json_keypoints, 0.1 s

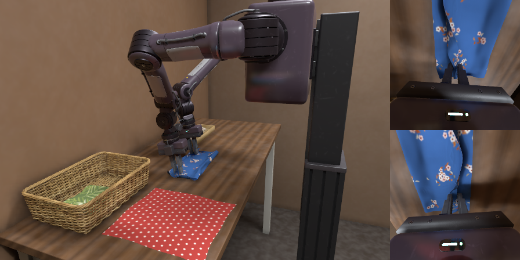R 427 -179 22, -18 -1 -98, 98 6 -18, 12. L 406 25 22, -18 -1 -98, -98 -6 18, 12. Base. Camera -73 930 489, 39 -88 -29, -92 -40 -3
{"right": {"points": [448.4, -177.3, 140.5, 411.4, -179.6, 25.3, 442.6, -177.6, 19.6]}, "left": {"points": [427.4, 26.2, 140.3, 390.5, 23.8, 25.0, 421.9, 25.8, 19.4]}, "base": [0.0, 0.0, 0.000]}

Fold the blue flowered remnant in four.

{"right": {"points": [437.7, -178.0, 142.3, 399.8, -180.7, 25.8, 448.7, -177.6, 20.3]}, "left": {"points": [416.5, 25.4, 142.2, 379.4, 23.3, 25.5, 428.6, 26.4, 20.3]}, "base": [0.0, 0.1, 0.000]}
